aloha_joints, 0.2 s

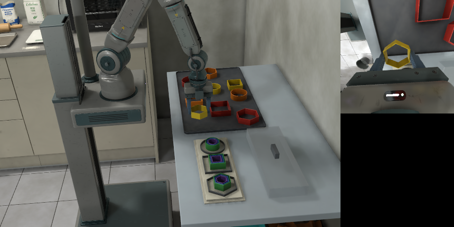R joints 21 25 1 135 -2 20 73, 392 -117 89, 0 0 -100, 100 0 0, 65. Torso joints 550. Base. Camera 254 -1524 949, 1 85 -52, 100 -5 -6
[0.358, 0.443, 0.023, 2.348, -0.042, 0.352, 1.273, 0.59, 0.550, 0.000, 0.000, 0.000]

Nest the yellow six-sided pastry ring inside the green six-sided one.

[0.501, 0.449, 0.052, 2.275, -0.069, 0.423, 1.182, 0.57, 0.551, 0.000, 0.000, 0.000]
